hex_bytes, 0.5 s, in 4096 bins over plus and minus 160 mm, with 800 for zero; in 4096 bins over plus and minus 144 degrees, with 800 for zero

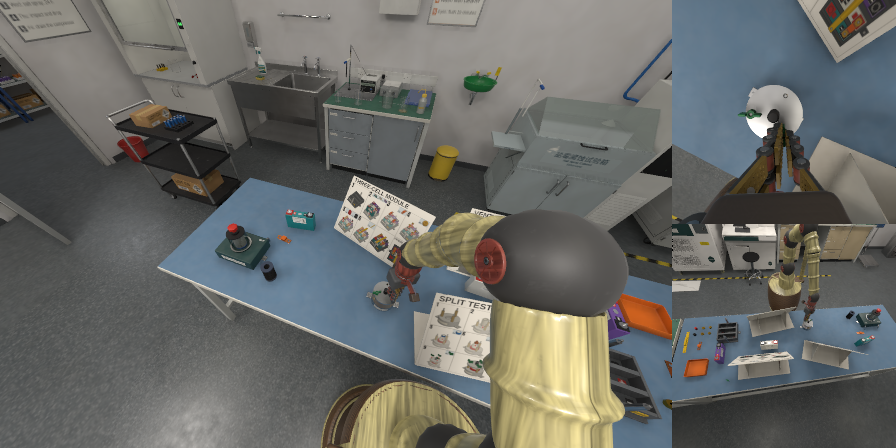R 220 814 360, 0 100 0, 97 0 24, 3. Base. Camera 922, 0 75 66, 100 0 0

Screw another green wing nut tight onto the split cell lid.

8038008047FB7FDB19FFF800800800
